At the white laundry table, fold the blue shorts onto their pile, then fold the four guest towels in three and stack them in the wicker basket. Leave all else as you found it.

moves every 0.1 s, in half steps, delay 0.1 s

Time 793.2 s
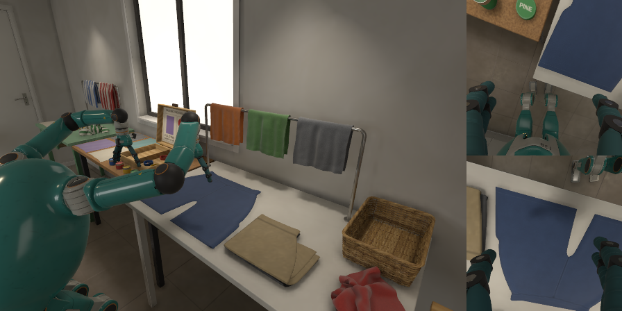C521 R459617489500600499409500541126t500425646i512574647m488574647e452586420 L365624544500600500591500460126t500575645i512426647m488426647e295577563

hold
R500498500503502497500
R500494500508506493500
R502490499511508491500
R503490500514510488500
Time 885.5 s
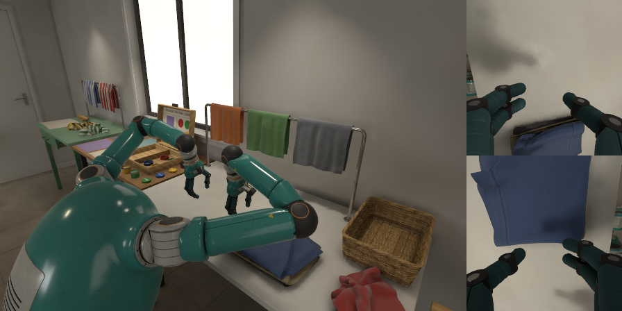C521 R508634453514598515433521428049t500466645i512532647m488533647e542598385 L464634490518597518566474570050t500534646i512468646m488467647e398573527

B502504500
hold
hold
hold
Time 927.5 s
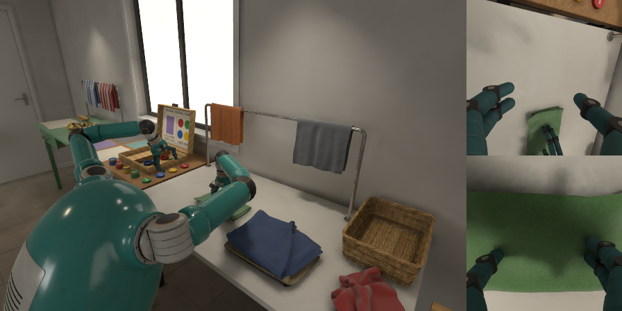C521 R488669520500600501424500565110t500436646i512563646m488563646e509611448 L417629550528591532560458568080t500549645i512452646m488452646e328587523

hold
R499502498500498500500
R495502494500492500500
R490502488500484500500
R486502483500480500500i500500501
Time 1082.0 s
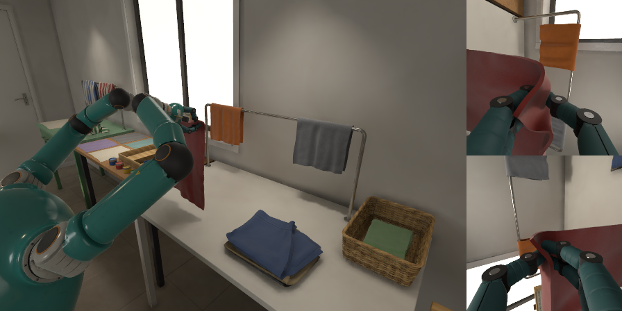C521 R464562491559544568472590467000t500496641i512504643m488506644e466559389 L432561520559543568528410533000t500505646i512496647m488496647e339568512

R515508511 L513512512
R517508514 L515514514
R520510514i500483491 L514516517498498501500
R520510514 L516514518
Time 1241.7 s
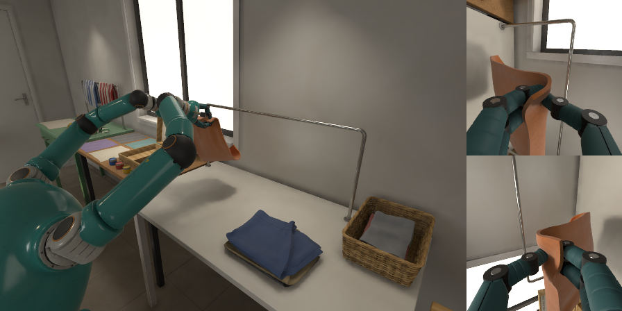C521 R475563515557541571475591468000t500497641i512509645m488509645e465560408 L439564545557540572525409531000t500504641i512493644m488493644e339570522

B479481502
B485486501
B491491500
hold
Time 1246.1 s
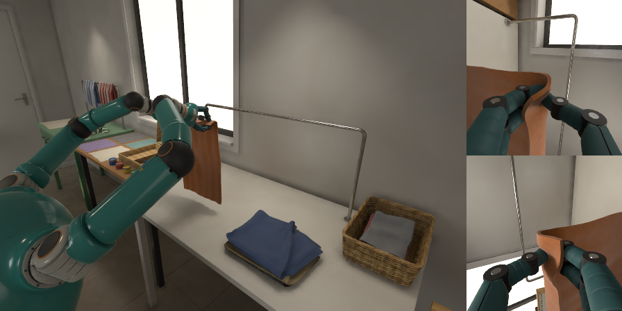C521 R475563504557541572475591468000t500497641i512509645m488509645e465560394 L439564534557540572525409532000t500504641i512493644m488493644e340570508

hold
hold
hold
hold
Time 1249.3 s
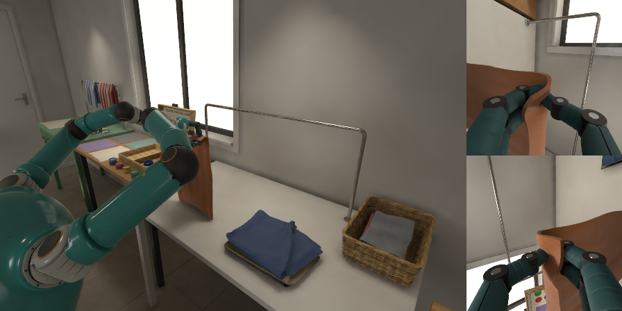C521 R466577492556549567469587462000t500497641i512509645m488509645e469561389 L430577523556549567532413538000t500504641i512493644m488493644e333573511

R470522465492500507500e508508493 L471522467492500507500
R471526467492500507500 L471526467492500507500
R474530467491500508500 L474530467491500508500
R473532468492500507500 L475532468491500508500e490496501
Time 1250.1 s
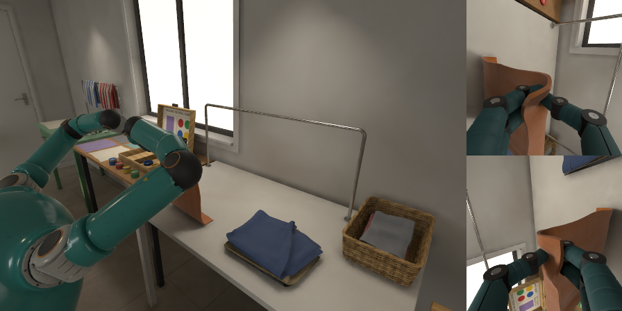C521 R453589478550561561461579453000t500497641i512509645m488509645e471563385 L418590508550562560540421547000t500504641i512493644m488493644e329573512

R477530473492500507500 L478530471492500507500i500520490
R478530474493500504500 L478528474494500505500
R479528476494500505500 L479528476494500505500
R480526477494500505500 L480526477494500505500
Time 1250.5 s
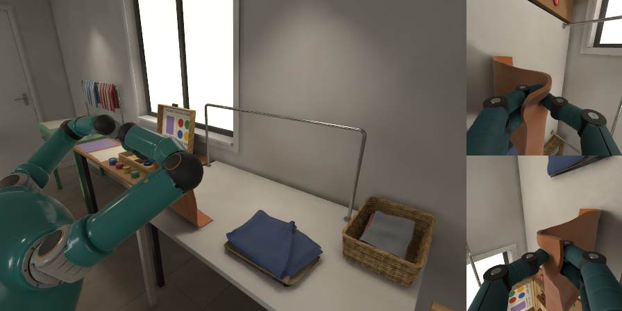C521 R448596472548566558458575449000t500498641i512509645m488509645e472563384 L413597502548566557542425551000t500504641i512493644m488493644e327575513

R483526477494500505500 L483524477494500505500
R486524481495500504500 L486522481495500504500
R486520483495500504500 L487520482495500504500
R492512491 L492512491
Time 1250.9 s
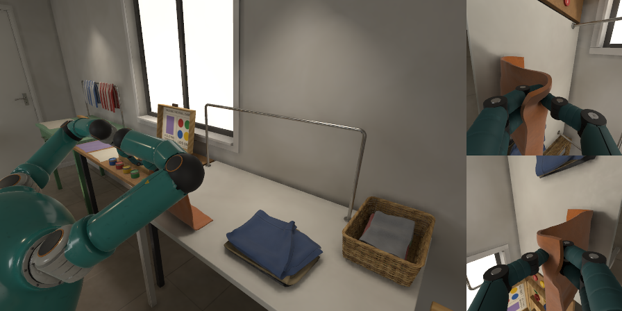C521 R445602467546570555455572446000t500498641i512509645m488509645e472564383 L409602498546570555545429554000t500504641i512493644m488493644e327575514

R497504497i500479490
hold
hold
hold
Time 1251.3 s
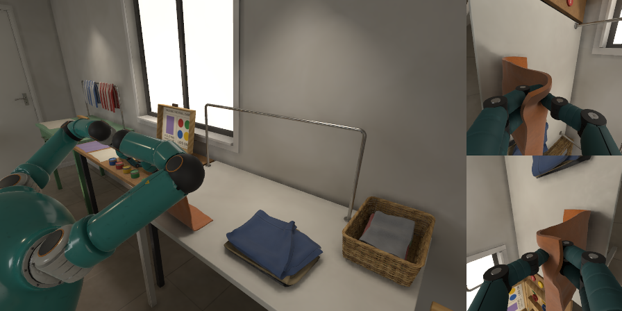C521 R444603466545571555455571446000t500497641i512508645m488509645e473564383 L408603497545571554545429554000t500504641i512493644m488493644e327576514

Rt500521486m500478489
hold
hold
hold
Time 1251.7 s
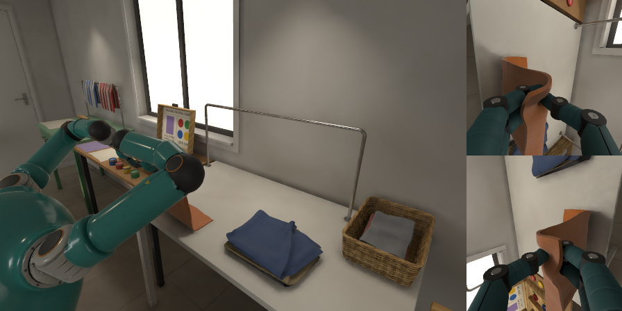C521 R444603466545571555455571446000t500497641i512508645m488508645e473564383 L408603497545571554545429554000t500504641i512493644m488493644e327576514

Ri500479489
hold
hold
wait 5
R507506508 L507508508
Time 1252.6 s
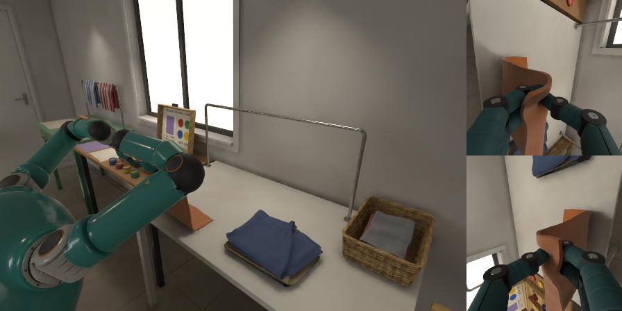C521 R444603466545571555455571446000t500497641i512508645m488508645e473564383 L408603497545571554545429554000t500504641i512493644m488493644e327576514

R516514515498500501500 L516514515
R523520520e503508503 L524518522498500501500
R525520520 L527520522
R524520522500502500500 L525522523
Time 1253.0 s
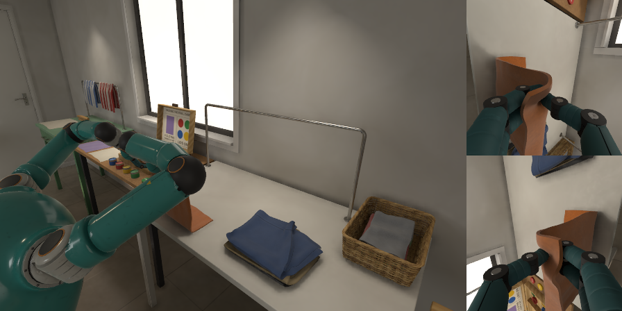C521 R447606469545571554454570445000t500497641i512508645m488508645e473566384 L412606501545572554546430555000t500504641i512493644m488493644e328578514

R525524523498502501500 L524524524500500500500
R525528526498500501500 L523528527498500501500e505512503
R522530526 L523530527
R522532526498500501500 L523530527498500501500
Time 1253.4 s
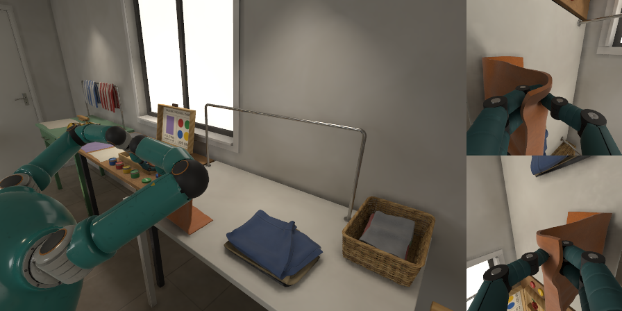C521 R453612475545572553453569445000t500497641i512508645m488508645e475569386 L417612506544572553546431556000t500504641i512493644m488493644e330581515

R523532527 L523534530
R525536529498500501500 L523538530498500501500
R523538527 L522538529
R522538526498500501500 L522536529498500501500
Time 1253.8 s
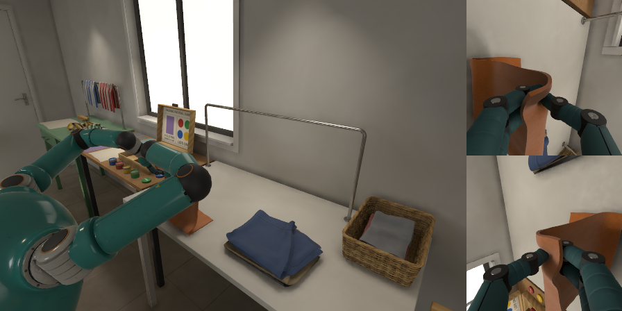C521 R458619481544573552453568444000t500497641i512508645m488508645e476574389 L423620512543574552547432557000t500504641i512493644m488493644e332586516

R521536527498500501500 L522538529
R522536526498500501500 L523538527498500501500
R522536526498500501500e502516514 L523538527
R522534526498500501500e499510514 L521534527498500501500
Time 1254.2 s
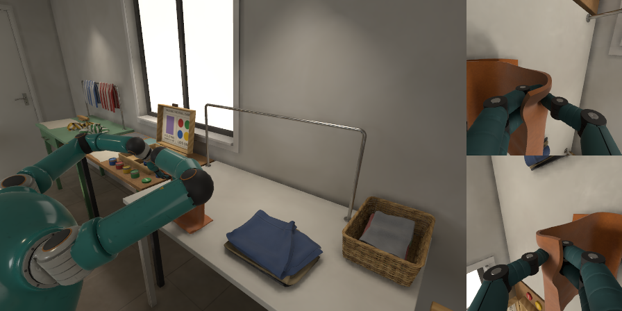C521 R463628487543575551452567443000t500497641i512508645m488508645e477578393 L428628519542575551548434558000t500504641i512493644m488493644e335591517

R520534523498500501500e500516516 L519536526
R520534523498500501500e502520514 L518534524
R518532521 L517532523498500501500
R517532520498500501500 L515532521
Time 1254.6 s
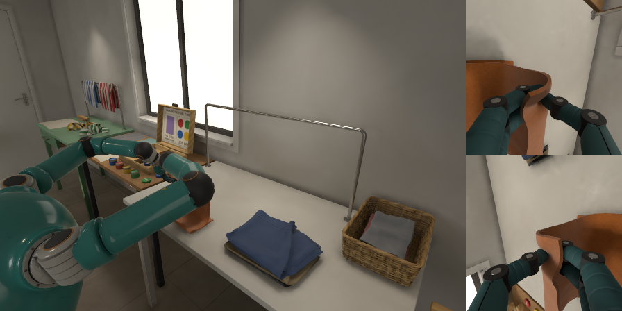C521 R467635492542576550451565442000t500497641i512508645m488508645e477582396 L432636524542576550548435558000t500504641i512493644m488493644e337595517

R516528518 L517528520
R514526517 L516526518
R512522514498500501500 L512522514498502501500
R507514508 L507512508
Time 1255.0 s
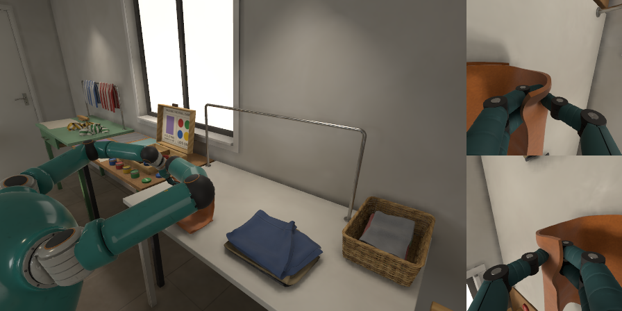C521 R471641496542576549451565442000t500497641i512508645m488508645e477586399 L436642528541576550549435559000t500504641i512493644m488493644e340599517

hold
L498500501
hold
hold
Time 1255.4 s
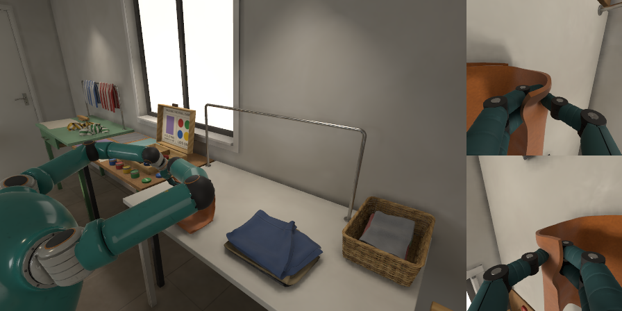C521 R471642497541577549450564441000t500497641i512508645m488508645e477587400 L436643529541577549549436559000t500504641i512493644m488493644e340600517

L500500500
hold
R496504493502500499500 L495504494
R490508485 L488508486502500499500
R486512481502498499500 L484512482
R483516477503498497500 L483516480502498499500
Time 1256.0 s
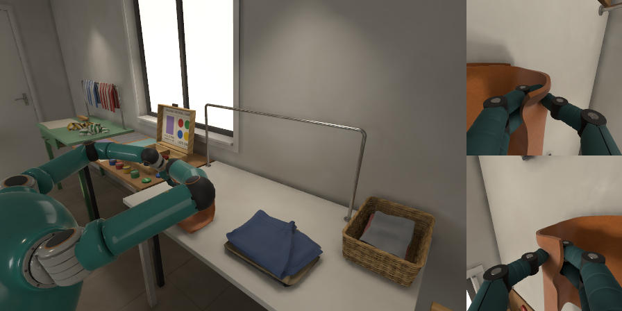C521 R470643495542576549451565442000t500497641i512508645m488508645e477587399 L435644527542576550549435558000t500504641i512493644m488494644e339600518

R482520476 L482518479502498499500
R480522477502500499500 L480520477503500497500
R480522477503500497500 L480522477
R479524476 L480524477502500499500
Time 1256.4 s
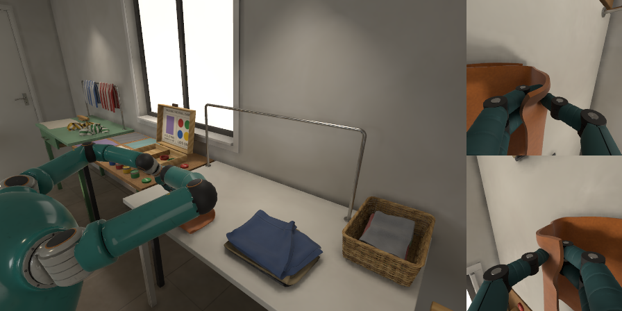C521 R466647490542575551452566442000t500497641i512508645m488508645e479588397 L431647523543575551548433557000t500504641i512493644m488494644e337602519

R482528476502500499500 L480526477502500499500e491504502
R483532477502500499500 L482528479502500499500
R482532479503500497500 L483530480503500497500
R482532479 L483532480
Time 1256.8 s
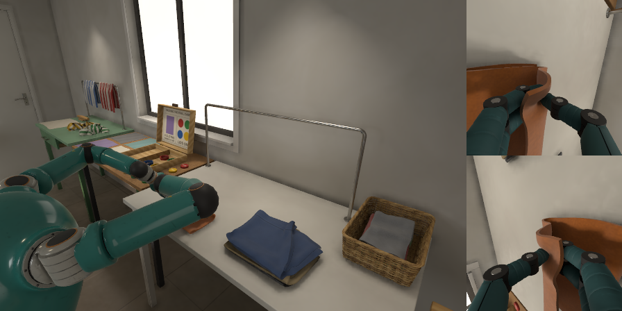C521 R462653485544573552453568444000t500497641i512508645m488508645e480591396 L427653518544573552547432556000t500504641i512493644m488494644e335603519

R482530479502500499500 L483528480502500499500
R482528479e498510507 L483526477502500499500
R483526480502500499500e500508506 L483524480502500499500
R484522482502500499500 L484522482502500499500
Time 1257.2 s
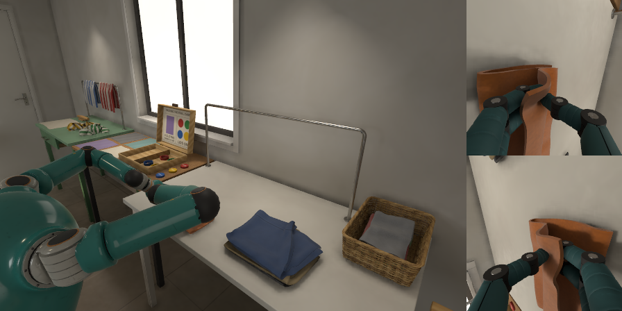C521 R458660480545572554454570445000t500497641i512508645m488508645e480594397 L423659513545572553546431555000t500504641i512493644m488494644e334607520

R487522482502500499500 L486520483502500499500
R487518485 L488518484
R492510491 L492510491
hold
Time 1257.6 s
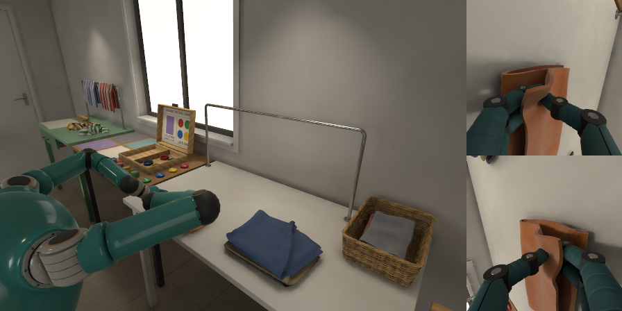C521 R455664477545571555455571446000t500497641i512508645m488508645e480597398 L420664509545571554545430555000t500504641i512493644m488494644e334610520

hold
R500500500
hold
Lt500479486
R501496502t500517490i500483492m500482491 L501494502t500483490i500516492m500515493
R504490505t500505498i500493497m500492496 L505488506t500495498i500506498m500505498
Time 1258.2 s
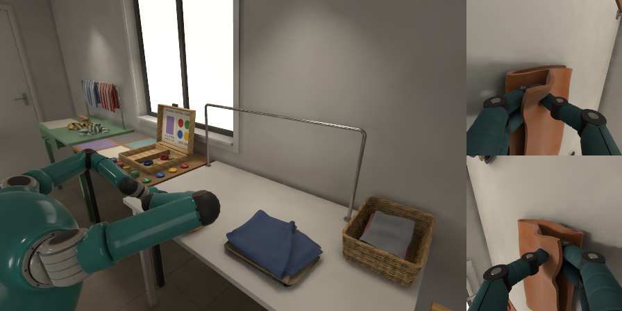C521 R454665476545571554455571445000t500497641i512508645m488508645e480597398 L420664509545571554545430555000t500504641i512493644m488494644e334610520

R504488505t500487503i500507501m500507500 L507488508t500512504i500492502m500491502
R504492505t500489504i500504501m500504501 L505490506t500510504i500494502m500493502
R504494505t500479504i500514501m500513501 L504494505t500521504i500484502m500484502
R502494506t500491503i500506501m500506501 L503494503t500509502i500495501m500495501
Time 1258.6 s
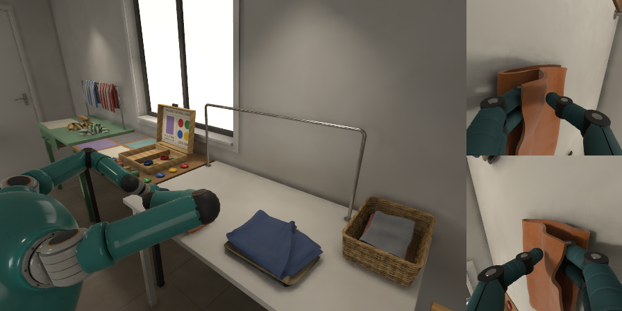C521 R455663477545571554455571445007t500488644i512512646m488512646e480596397 L421662510545571554545430555008t500512644i512488646m488487646e334609520

R502494506t500489501i500511501m500511501 L503494503t500510500i500490500m500490500
R504496505t500494500i500507500 L504494505t500506500i500494500m500494500
R503496503m500506500 Lt500505500i500494500
hold
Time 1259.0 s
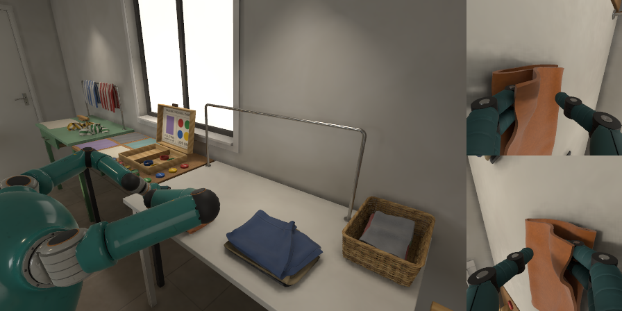C521 R456662478545571554455571445030t500476646i512523647m488523647e480595397 L422661511545571554545430555030t500525645i512477647m488477647e334608520

hold
hold
R493500492498500501500t500499500i500501500m500501500 L493500492i500499500m500499500
R488500486497500503500 L487498485497500503500t500501500
R486498481495502504500t500499500 L484498482495500504500i500499500m500499500
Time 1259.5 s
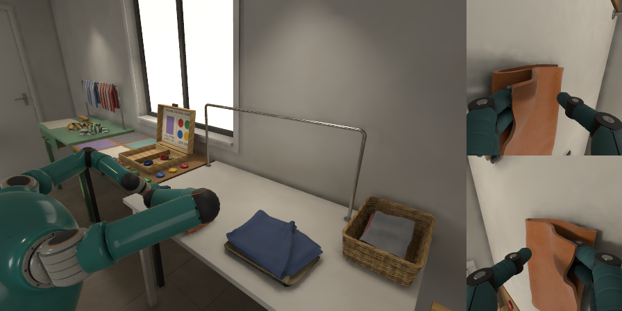C521 R455661478545571554455570445033t500474645i512525646m488525647e480595397 L421661510545571554545430555034t500526646i512475647m488475647e334608520

R485500479495502504500 L483496480495500504500
R483498480494500505500 L480496477494500505500
R482498479494500505500 L482496476494500505500
R483496480494500505500 L482496476494500505500
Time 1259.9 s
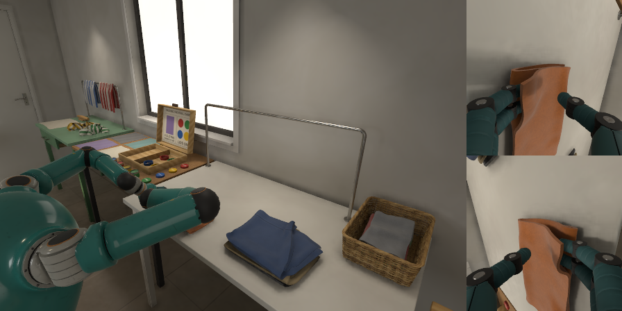C521 R452661473543575551452567443035t500473645i512525646m488525647e480594396 L417660506543574551548433557035t500527646i512475647m488475647e333607520

R483496480492500507500 L482496479492500507500
R486494483494500505500 L484494482494500505500
R488494486495500504500 L488494484495500504500
R492496491497500503500 L494496490
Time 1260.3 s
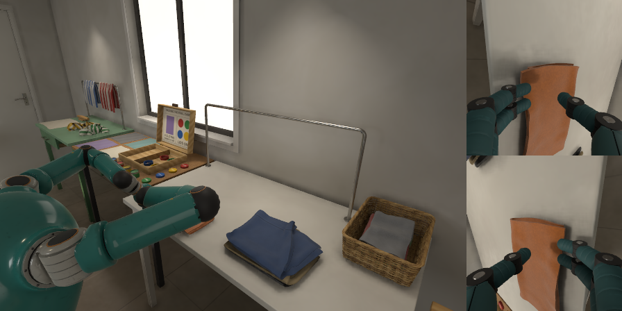C521 R448660469540578548450562440035t500473645i512525646m488525647e480592396 L413659501540578548550438560035t500527646i512474647m488474647e333606520

L497500497
hold
hold
R500490503500506506500t500498500i500502500m500502500 L494490502t500502500i500498500m500498500
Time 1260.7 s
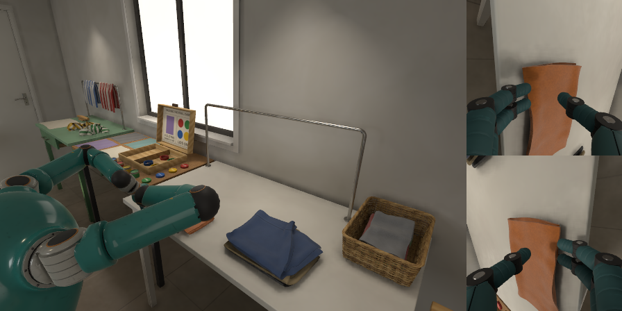C521 R447660468539579547449561439035t500473645i512525646m488525647e480592395 L412659500539579547551439561035t500527646i512474647m488474647e333605520

R501478507499512511500t500496500i500504500m500504500 L487482506t500503500i500497500m500497500
R501472507499516514500i500504500m500504500 L484476509
R501472510499518514500t500496500i500504500m500504500e496476498 L485476507t500503500i500497500m500497500
R501472510497518515500t500497500i500504500m500504500e494476500 L485474510
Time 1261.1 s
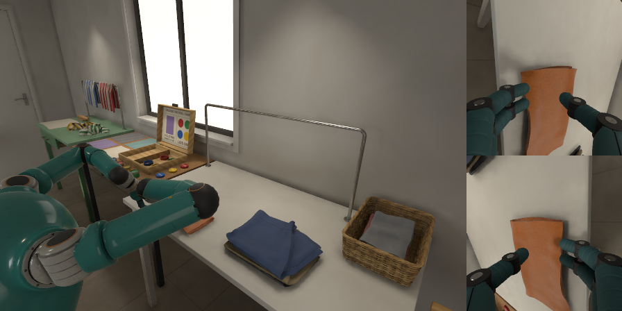C521 R447655469536583542438556444042t500470645i512529646m488529647e480590395 L410655501539579547551439561040t500529646i512472647m488472647e330603520

R501472510497518515500t500496500i500504500m500504500e496486501 L484474512t500503500i500497500m500497500
R500474513499518517500t500496500i500504500m500504500 L482474510
R500480516499520517500t500496500i500504500m500504500 L482474510t500503500i500496500m500496500
R500488516499522517500t500496500i500504500m500504500 L481476511m500497500
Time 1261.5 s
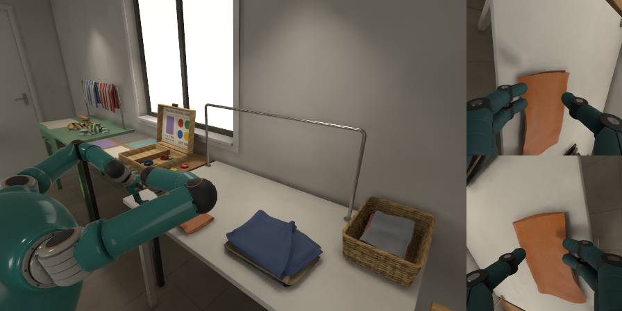C521 R447649472531588537425546453050t500466645i512533646m488533647e479586395 L406649503539579547551439561046t500532646i512469647m488469647e325600521

R500494516499522517500t500496500i500504500m500504500 L481476511t500503500i500496500m500496500
R500496518497526515500t500495500i500505500m500505500 L481474514t500503500
R501498520496528514500 L481476514t500504500i500497500m500497500
R500500524497530515500t500495500i500506500m500506500 L479478515
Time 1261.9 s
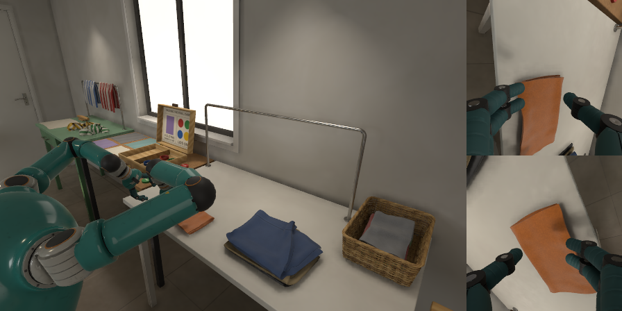C521 R447648475527592529412536468059t500461645i512537646m488538647e478587398 L402644506539579547551439560053t500535646i512466647m488466647e318596520

R499500527497530515500i500504500m500504500 L479480515t500503500i500497500m500497500
R499500527497530515500t500494500i500506500m500506500 L479480515
R499500530497532515500t500496500i500504500m500503500 L479478515t500503500i500497500m500497500e464480494
R499500530496532514500t500494500i500506500m500506500 L479478515502500499500
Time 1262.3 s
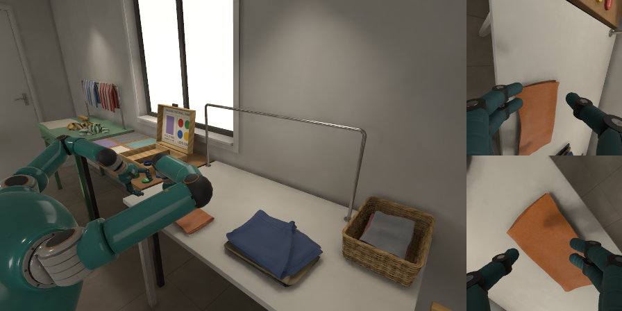C521 R447648481522595522404524489070t500456645i512543646m488543647e475588404 L397639509539579547551439560058t500538646i512463647m488463647e311594520

R498500528496530514500t500497500i500504500m500504500 L477480517t500503500i500497500m500497500
R498500528497530515500t500494500i500506500m500507500 L477482517
R498500528497532515500t500496500i500504500m500504500e482502526 L477480517t500503500i500497500m500497500
R497500527499532514500t500493500i500506500m500507500 L477480517
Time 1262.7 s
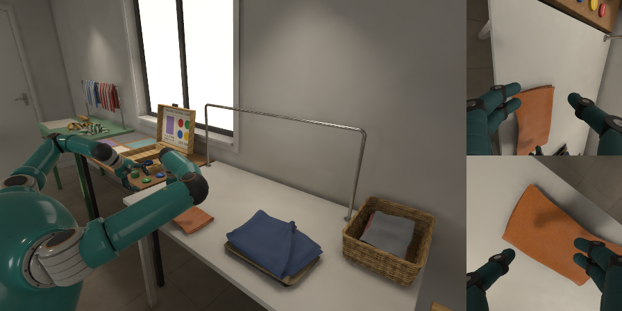C521 R446648487515598514402513512080t500451646i512548647m488549647e471590411 L392635513540579548551438560063t500541646i512460647m488461647e303591518

R494500526499530514500t500497500i500503500m500503500 L477482517t500503500i500497500m500497500
R492502525495530512500t500494500i500506500m500506500 L477482517500500497500
R492508525494530511500t500498500i500503500m500502500 L477484517t500502500i500497500m500497500
R491516526495532510500t500493500i500507500m500506500 L477486517t500502500
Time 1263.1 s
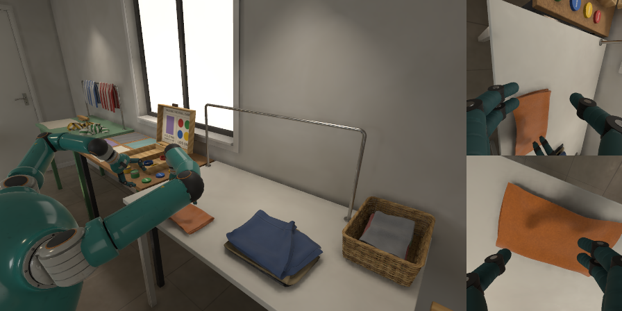C521 R445649493508599508407504535091t500445646i512554647m488554647e467591417 L387630517540578548550437560069t500544646i512458647m488458647e296589516

R490522525494532508500t500498500i500502500m500502500 L479486515t500502500i500497500m500497500
R491526521494530508500t500493500i500507500m500507500 L479488515t500502500
R492530518494528508500t500498500i500502500m500503500 L480488517502500499500t500502500i500498500m500497500
R495532512495522507500t500495500i500505500m500506500 L480490517t500502500m500498500
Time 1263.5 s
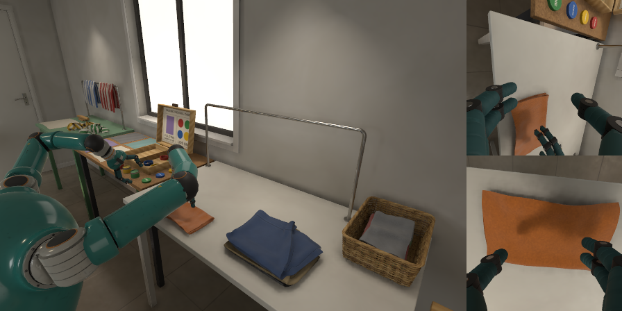C521 R443654498502600502417501556102t500440646i512559647m488559647e462595424 L382628520540578548550437560073t500546646i512455647m488455647e289588513

R500534506497514505500t500497500i500503500 L479490515t500502500i500498500m500498500
R501536502498508501500e498514504 L481492514t500502500
R500540500e500514503 L483492514t500502500i500497500m500498500
R500540500e501516502 L483494514502498499500
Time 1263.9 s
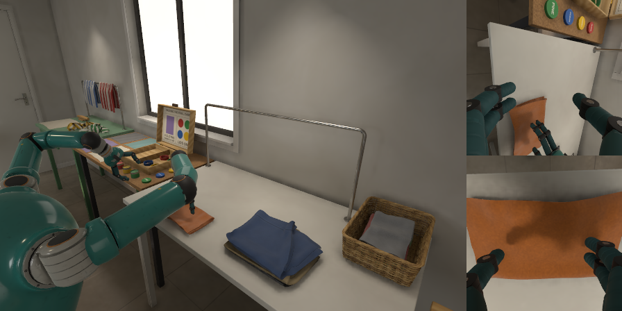C521 R442661499500600500423500564109t500436646i512562647m488563647e460599426 L378625523541577548550437559077t500548646i512454647m488453647e283588511

R500540500 L485494513
R500524500 L491496508
hold
hold
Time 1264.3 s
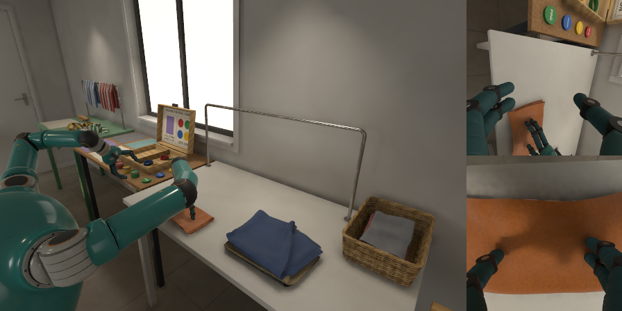C521 R442668499500600500423500564109t500436646i512562647m488563647e460603427 L376625526541577549549436559080t500549646i512452647m488452647e279587509

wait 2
R500502500
R500504500
hold
R500504500
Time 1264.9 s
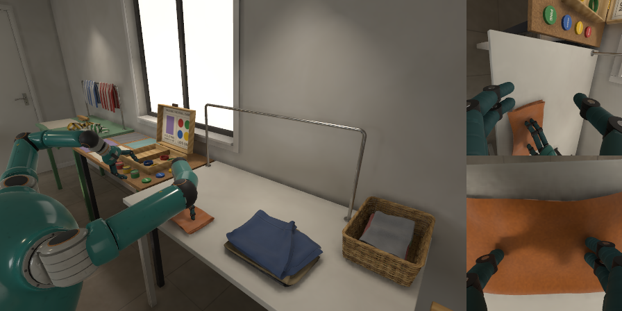C521 R442668499500600500423500564109t500436646i512562647m488563647e460603427 L376625526541577549549436559080t500549646i512452647m488452647e279587509

R500504500
R500504500i500501500m500500499
hold
hold
R500502500500498500500
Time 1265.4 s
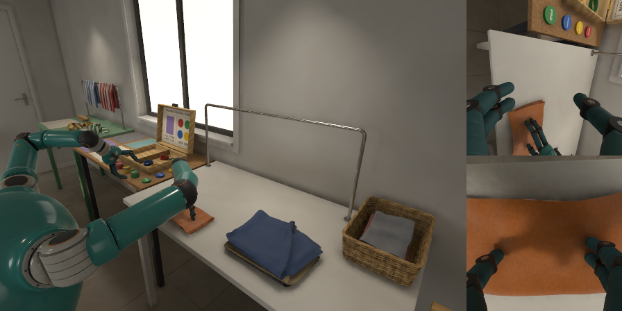C521 R442669499500600500423500564110t500436646i512563647m488563646e460603426 L376625526541577549549436559080t500549646i512452647m488452647e279587509

R500502500500492500500
R500504500500486500500i500501499
R502504499500480500500
R500502497500478500500
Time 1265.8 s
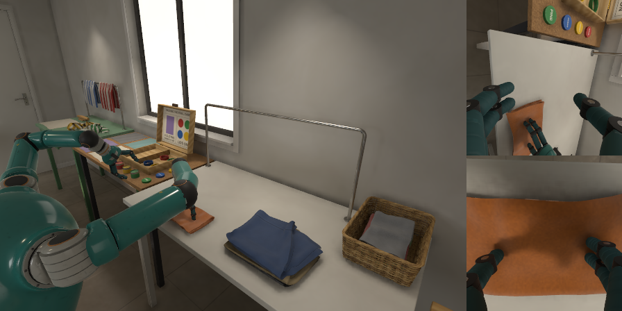C521 R442669499500600500419500558110t500436646i512563646m488563646e461603426 L376625526541577549549436559080t500549646i512452647m488452647e279587509

R500502497500478500500t500500499
R502504499500478500500
R502504499500476500500
R502502499499474498500i500499501m500499501
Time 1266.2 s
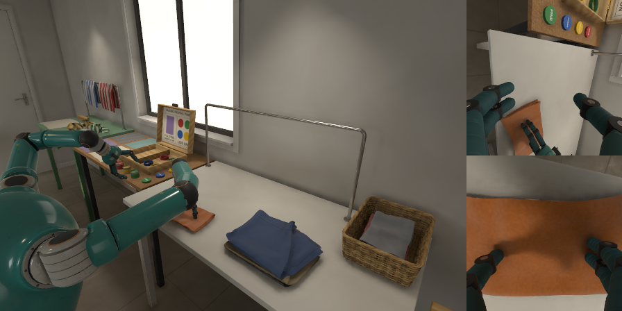C521 R442669498500600500410499544110t500436645i512564646m488563646e461604426 L376625526541577549549436559080t500549646i512452647m488452647e279587509

R502502499499474498500
R502502499500474500500t500500501
R502504496500472500500
R502504496500472500500
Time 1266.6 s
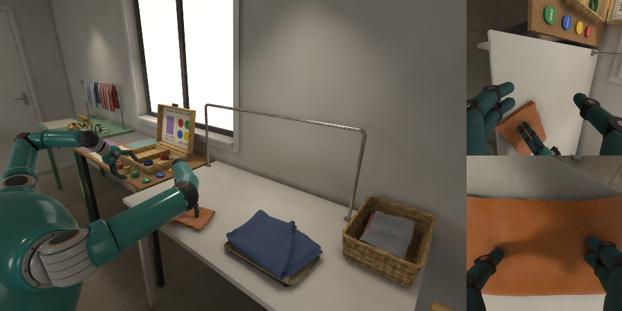C521 R443669498500600500403499526110t500436645i512564647m488563647e462604426 L376625526541577549549436559080t500549646i512452647m488452647e279587509

R502502499499472498500i500499500
R502504499499472498500
R502504499500472500500
R502504496500470500500
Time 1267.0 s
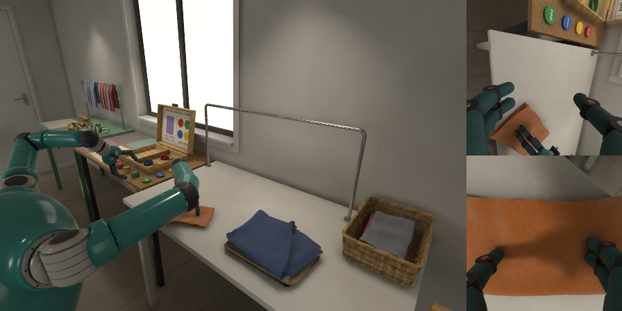C521 R443669498500600500400500505110t500436646i512563646m488563647e462605425 L376625526541577549549436559080t500549646i512452647m488452647e279587509

R502504496499470498500i500499501
R502504496499470498500
R502504496500470500500
R502504496500472500500
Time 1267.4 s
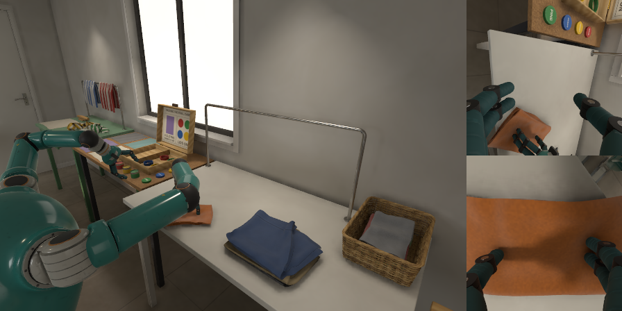C521 R443669497500600500401500483110t500436646i512563647m488563647e462606425 L376625526541577549549436559080t500549646i512452647m488452647e279587509

R502504496499472498500
R499502496499470498500
R499502496500470500500
R500504494500472500500i500499500
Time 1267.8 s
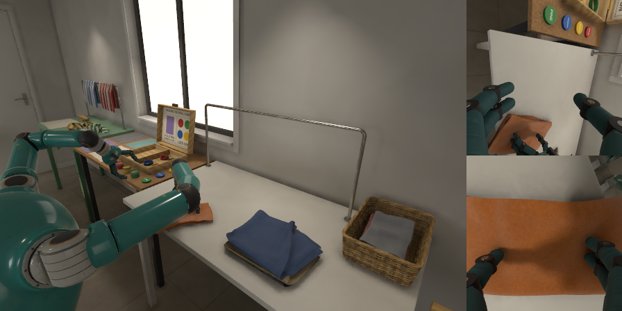C521 R443669496500600500407499463110t500436646i512563647m488563647e463606424 L376625526541577549549436559080t500549646i512452647m488452647e279587509

R500504494502472499500
R499504496500472497500m500500499
R498504494499474498500
R498504494500474500500
